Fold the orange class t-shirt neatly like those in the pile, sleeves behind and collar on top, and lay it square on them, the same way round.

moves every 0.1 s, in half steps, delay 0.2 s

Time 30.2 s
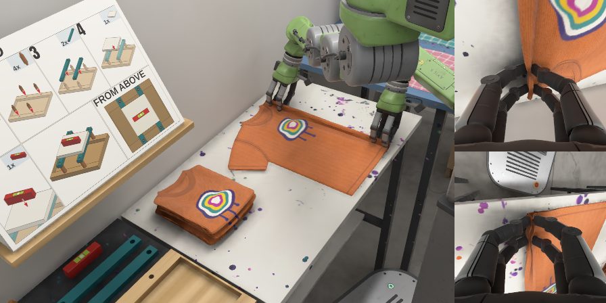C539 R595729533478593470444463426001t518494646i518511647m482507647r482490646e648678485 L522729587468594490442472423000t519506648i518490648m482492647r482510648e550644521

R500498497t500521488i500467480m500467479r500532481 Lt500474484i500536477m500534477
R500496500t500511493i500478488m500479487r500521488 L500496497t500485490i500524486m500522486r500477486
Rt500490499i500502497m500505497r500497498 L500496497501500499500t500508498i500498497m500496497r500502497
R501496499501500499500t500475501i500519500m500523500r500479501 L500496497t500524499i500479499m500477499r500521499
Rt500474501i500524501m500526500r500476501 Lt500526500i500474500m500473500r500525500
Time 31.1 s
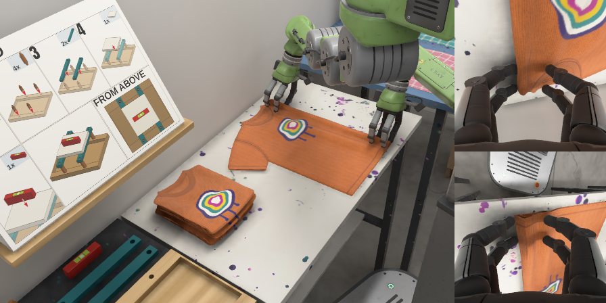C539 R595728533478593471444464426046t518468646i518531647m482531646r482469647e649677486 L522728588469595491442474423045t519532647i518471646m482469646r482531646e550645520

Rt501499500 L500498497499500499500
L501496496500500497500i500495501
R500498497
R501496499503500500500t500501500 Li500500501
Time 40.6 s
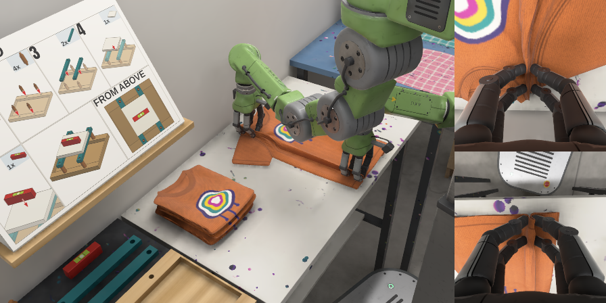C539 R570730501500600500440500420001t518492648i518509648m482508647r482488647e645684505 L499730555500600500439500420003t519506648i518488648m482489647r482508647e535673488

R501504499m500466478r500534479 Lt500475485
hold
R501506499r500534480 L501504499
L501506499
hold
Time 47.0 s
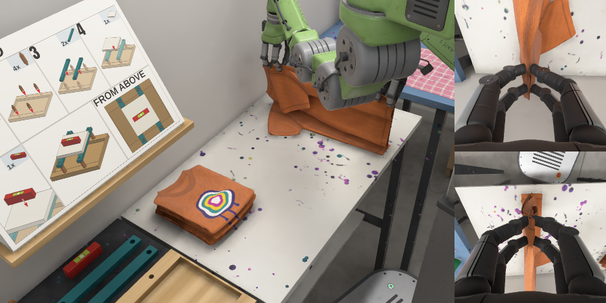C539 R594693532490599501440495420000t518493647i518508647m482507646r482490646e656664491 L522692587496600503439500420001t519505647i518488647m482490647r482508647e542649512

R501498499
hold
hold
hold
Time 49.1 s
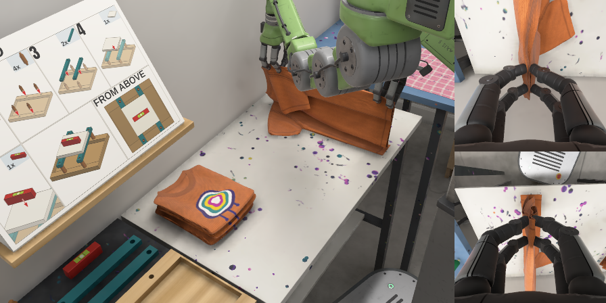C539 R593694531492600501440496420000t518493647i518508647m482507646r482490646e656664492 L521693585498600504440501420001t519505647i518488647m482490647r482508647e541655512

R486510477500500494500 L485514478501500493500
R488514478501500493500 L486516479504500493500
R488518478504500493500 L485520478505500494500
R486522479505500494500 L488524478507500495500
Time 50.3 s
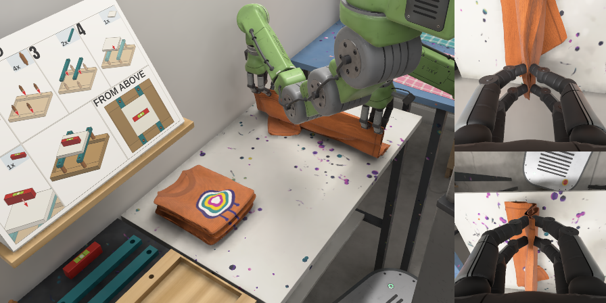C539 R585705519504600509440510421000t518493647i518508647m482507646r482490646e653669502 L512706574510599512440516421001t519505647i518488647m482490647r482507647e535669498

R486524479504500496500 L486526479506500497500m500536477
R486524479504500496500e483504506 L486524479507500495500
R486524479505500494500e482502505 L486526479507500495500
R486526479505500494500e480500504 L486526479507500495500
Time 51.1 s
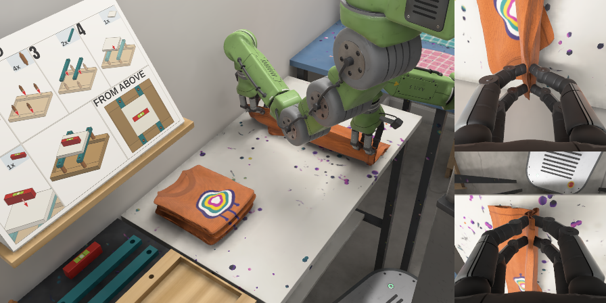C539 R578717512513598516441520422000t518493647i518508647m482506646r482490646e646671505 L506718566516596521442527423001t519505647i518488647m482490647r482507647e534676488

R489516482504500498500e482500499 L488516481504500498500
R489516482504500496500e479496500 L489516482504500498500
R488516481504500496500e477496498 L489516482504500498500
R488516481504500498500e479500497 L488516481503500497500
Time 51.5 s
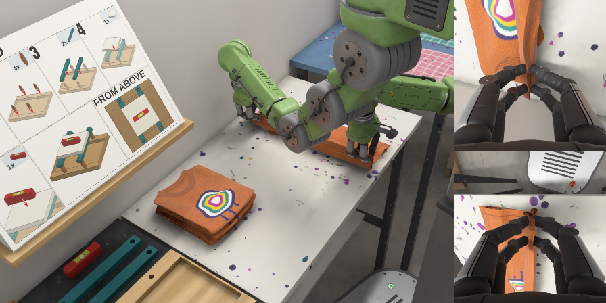C539 R576720508514597519441524423000t518493647i518508647m482506646r482490646e642672505 L504721563519595524442530424001t519505647i518488647m482490647r482507647e533678484

R488516481504500498500e480500498 L486516482503500497500
R489516482504500498500e479502497 L488516481504500496500
R489514482506500497500 L489516482506500497500
R489514482 L489514482504500498500
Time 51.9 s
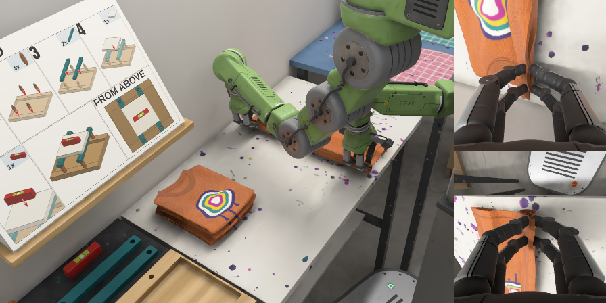C539 R573724504517596522442528424000t518492647i518508647m482506646r482490646e638671505 L501725559520594526443533425001t519505647i518488647m482490647r482507647e532680481

R489516482503500497500 L489514482504500498500
R494512486503500497500 L492510488
L497504494
hold
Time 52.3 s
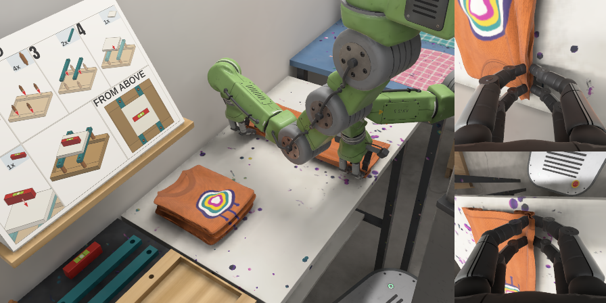C539 R571728501519595525443532425000t518492647i518508647m482506646r482490646e633672504 L499729556522593529444537426001t519505647i518488647m482490647r482507647e532681478

hold
hold
hold
hold
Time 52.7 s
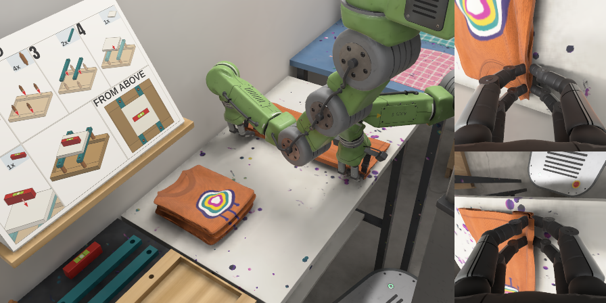C539 R570728500520594526443533425000t518492647i518508647m482506646r482490646e632672503 L498729555523593530444537426001t519505647i518488647m482490647r482507647e532681477

R503500500 L501498501
hold
hold
hold
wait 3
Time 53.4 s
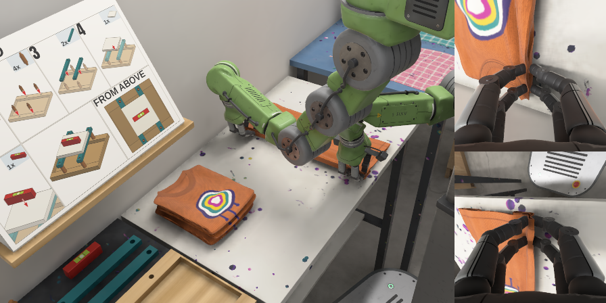C539 R570728500520594526443533425000t518492647i518508647m482506646r482490646e632672503 L498729555523593529444537426001t519505647i518488647m482490647r482507647e532681477

R501500499 L501498499
R500500497 L500498497
R498498496499500501500 L500496494
R498498496 L498496493
R500498497499500501500
R501500496 L498498496
hold
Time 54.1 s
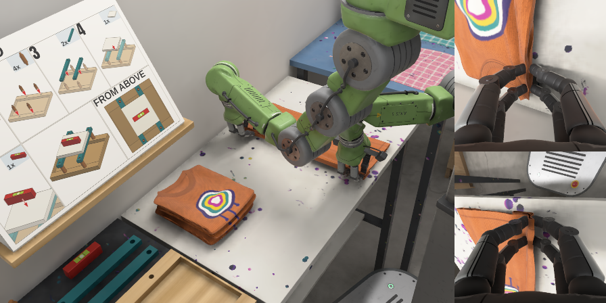C539 R570728500519595525442532425000t518492647i518508647m482506646r482490646e632672503 L498729554523593530444537426001t519505647i518488647m482490647r482507647e532682477

hold
R501498499
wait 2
R501498499499500501500t500521488i500469481m500470481r500531482 L501496499t500479487i500532481m500533480r500468480
Rt500505495i500488492m500489493r500513493 Lt500496495i500514491m500514491r500488491
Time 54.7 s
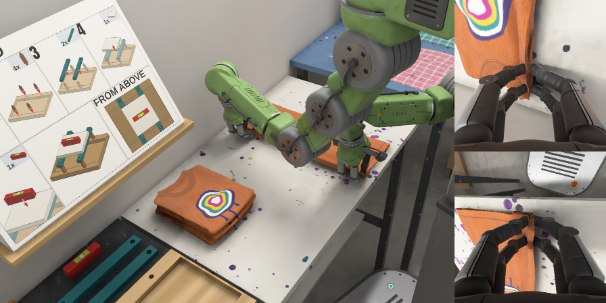C539 R569728499519595525442531425000t518492647i518508647m482506646r482490646e632672503 L497729554523593530444537426001t519505647i518488647m482490647r482507647e532682477

R501498499t500484500i500513499m500515500r500488500 L500496497t500518500i500490499m500489499r500514499
R501498499t501478500i500525500m500526500r500477500 L500496497t500525501i500478500m500477500r500525500
R500496497t501474501i500529501m500529501r500474501 L500496497499500501500t500527501i500474502m500474501r500528501
R500496497499500501500t500486500i500517501m500518501r500484501 L501496499t500514500i500484501m500483500r500518500
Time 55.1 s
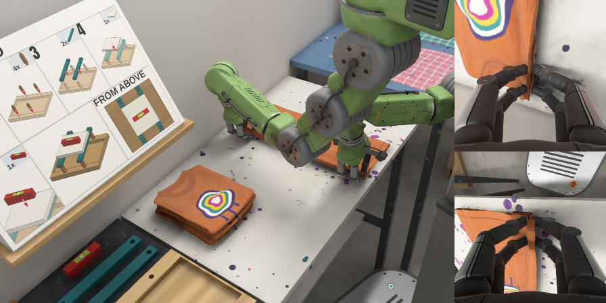C539 R569728499519595524442531424011t518485646i518512645m482512645r482487646e632673503 L497728554522593530444537426012t519515646i518487645m482487646r482512645e532682477

Rt500496500i500506500m500506500r500494500 L501496499i500494500m500494500r500506500
R501498499 L501496499
R501496499r500501500 Li500501500m500501500
L501496499499500501500t500499500r500499500
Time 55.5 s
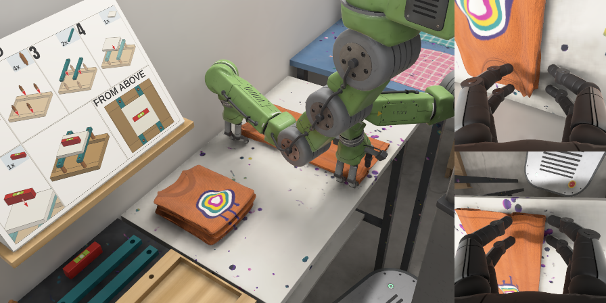C539 R569727499518595524442530424051t519466647i518534647m482534647r482466647e632673503 L497728554522593529444536426051t519534647i518466647m482466647r482534646e532681477

R500496500499500501500 L500496497
hold
R501496499 L500496497
L501496499499500501500
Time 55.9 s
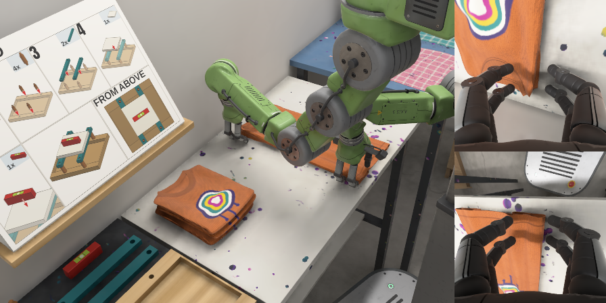C539 R569727499518596523442529424051t519467647i518534647m482534647r482467647e632672503 L497727553521593528443536426050t519533647i518467647m482466647r482533647e532681477

R500496497497500500500 L501496499
L501496499
L500496497
R501498499 L500496497
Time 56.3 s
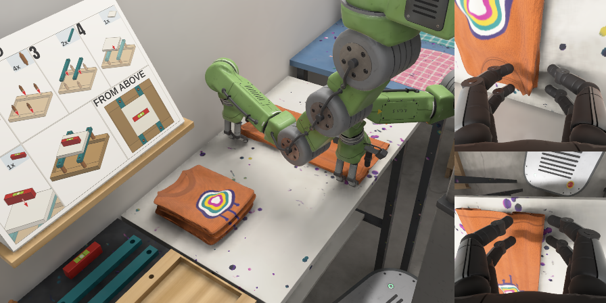C539 R569726499518596522442528424051t519467647i518534647m482534647r482467647e632672504 L496727553521594528443535425050t519533647i518467647m482466647r482533647e532681477

L503496497497500500500
R501498499
R501498499 L503498500500500500500
hold
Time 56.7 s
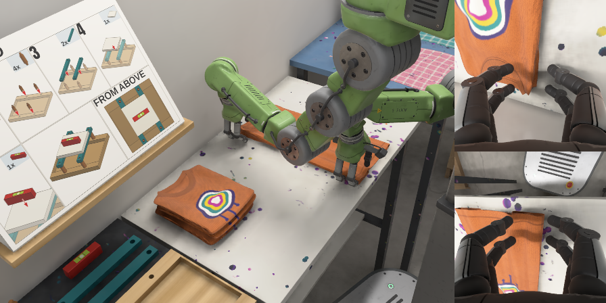C539 R569726499518596522442528424051t519467647i518534647m482534647r482467647e632672504 L496726553521594527443534425050t519533647i518467647m482466647r482533647e532681477

hold
R501482499495500506500 L500482497493500505500
R501466501489500509500 L501466496488500510500
R501456501486500512500e522478506 L503456497485500513500e499492513
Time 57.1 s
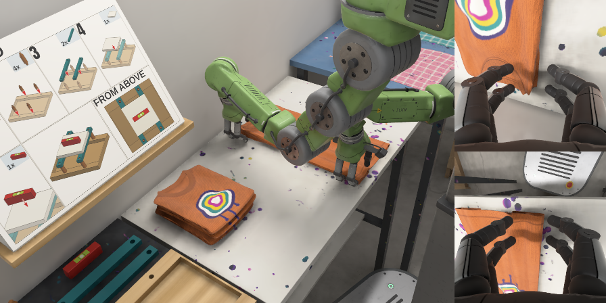C539 R569726499518596522442528424051t519467647i518534647m482534647r482467647e632672503 L496726553521594527443534425050t519533647i518467647m482466647r482533647e532681477

R503458506488498510500 L505460494485500511500
R504462522486490509500 L508462485486510512500
R505470542488482508500 L512470475489520512500
R508474553489478506500 L514474470491524510500
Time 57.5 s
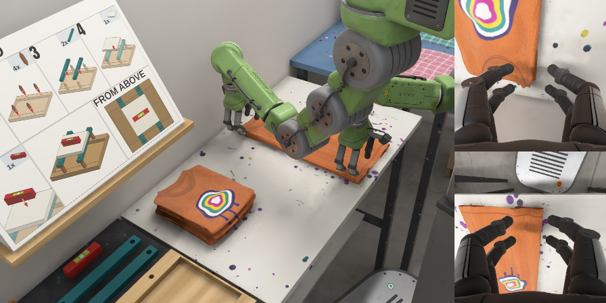C539 R568718499510599514441517421051t519467647i518534647m482534647r482467647e637669505 L496719552514597518441523422050t519533647i518467647m482466647r482533647e532680481

R508474556489476506500 L514474467491524510500
R507474555489476506500 L514474470492522509500
R506476549489478506500 L514476472492522509500
R506484532493486505500 L509484481495516506500
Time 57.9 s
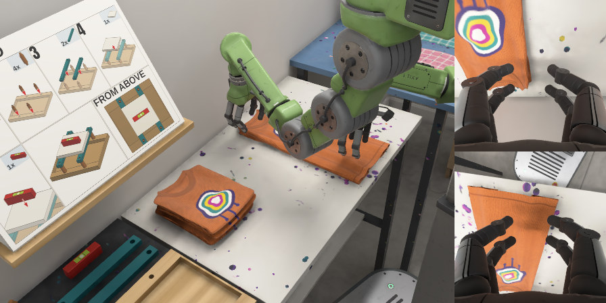C539 R569712509504600505452506412051t519467647i518534647m482534647r482467647e642667505 L498713546508599510429512431050t519533647i518467647m482466647r482533647e534680481

R503492514 L504492490
hold
hold
hold
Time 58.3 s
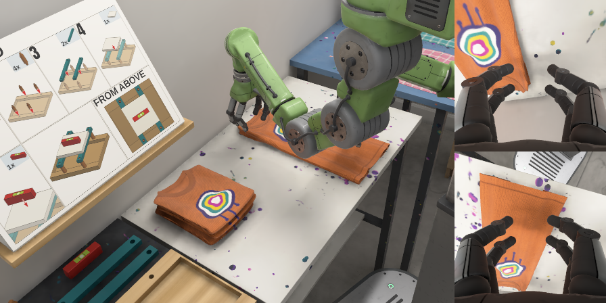C539 R570709516500600499462500408051t519467647i518534647m482534647r482467647e644665503 L500710542504600506421507439050t519533647i518467647m482466647r482533647e536678479

hold
R497502519500486500500t500495500i500504500m500504500r500495500 L512500492499512501500t500504500i500495500m500496500r500504500
R493506537500472500500 L526504486497526503500t500505500r500505500
R489508547500464500500i500504500m500504500 L532506483497532503500m500496500
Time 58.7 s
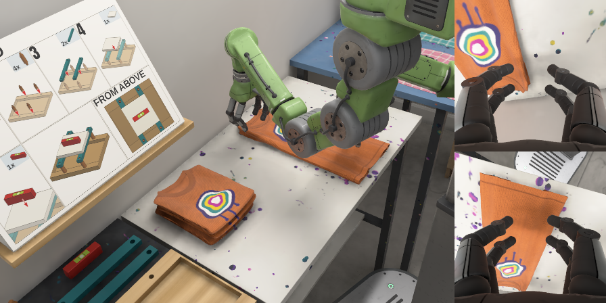C539 R570709516500600500462500407051t519467647i518534647m482534647r482467647e644665504 L500710542504600506421507439050t519533647i518467647m482466647r482533647e536678479

R489506547501464501500 L530506484497532503500
R491506549501466501500 L530506484499532501500
R491506549501466501500 L530506484499534501500
R489506547500466500500 L530506484499534504500
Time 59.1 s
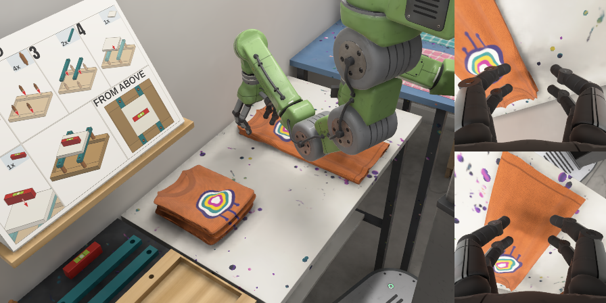C539 R568711526500600500486500401059t519462647i518538646m482538647r482463647e640664504 L506712539503600503409504458059t519538647i518463647m482463647r482538647e540678476

R489506547503466500500 L530506484499532504500
R491506546503466500500e475508512 L530506484497532503500
R491506546501466501500e474510514 L530506484499532501500
R489506547500464500500 L530506484499532501500
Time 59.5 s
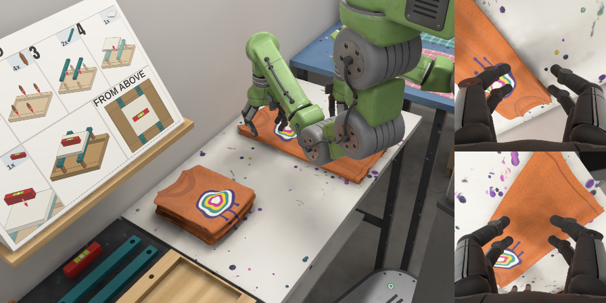C539 R565712536501600500511500401060t519462647i518538646m482538647r482463647e635663505 L512713536501600502402502481059t519538647i518462647m482462647r482538647e544679472

R491506546500464500500 L530508484499532501500
R489510536501468501500 L531512487499532501500
R486516525501470501500 L534516490499532501500
R484520518501468501500 L532518491500534500500
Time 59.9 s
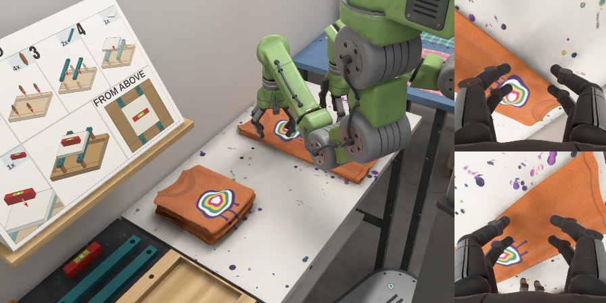C539 R563714546501600499535499406060t519462647i518538646m482538647r482463647e629664509 L518715533500600500400500504059t519538647i518462647m482462647r482538647e548679468

R484518518501468501500 L531520493500534500500
R485518516501470501500 L531520493500534500500
R484518518501470501500 L531518493500534500500
R484520518500470500500 L531520490500534500500
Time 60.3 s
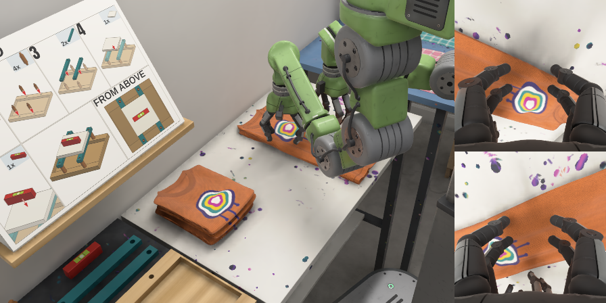C539 R560718550500600500555500417060t519462647i518538646m482538647r482463647e626664511 L524719532500600500404500528059t519538647i518462647m482462647r482538647e551681464

R484520518500470500500 L532520491500534500500
R484518518501470501500 L531520493500532500500
R487518515501470501500 L529518492500532500500
R492510509501482501500 L520510493501520499500
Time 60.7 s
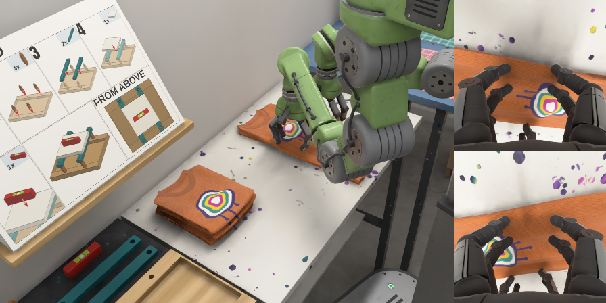C539 R556722554501600500572499431060t519462647i518538646m482538647r482463647e622665514 L531723530499600500414499550059t519538647i518462647m482462647r482538647e553683460

L508502497e504462490
L501500499500500500500
R501498499500500500500
Le501460496
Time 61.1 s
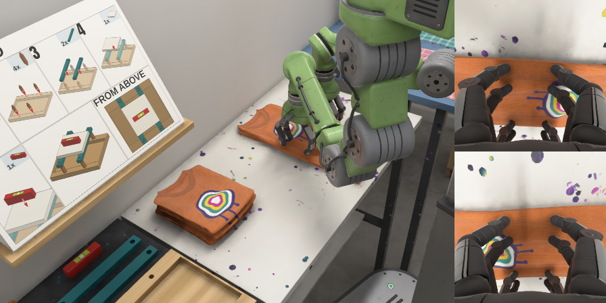C539 R554724556500600500579500439060t519462647i518538646m482538647r482463647e620665515 L534725529500600500420500560059t519538647i518462647m482462647r482538647e554684458

hold
hold
R500506497 L501504499
R499514499 L503512500
R499520499 L501518501
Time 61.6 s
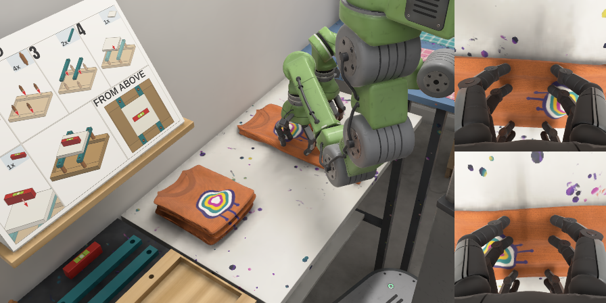C539 R554724556500600500579500439060t519462647i518538646m482538647r482463647e620665515 L534725529500600500420500560059t519538647i518462647m482462647r482538647e554684458

R500520500 L501516501
L501510499
R501502499
hold
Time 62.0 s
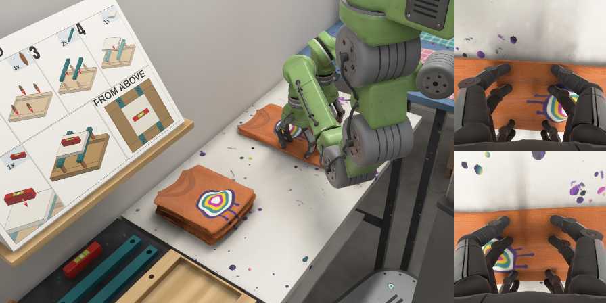C539 R554728556500600500579500439060t519462647i518538646m482538647r482463647e619666515 L534728530500600500420500560059t519538647i518462647m482462647r482538647e555685458

L501498499
hold
hold
R501500499
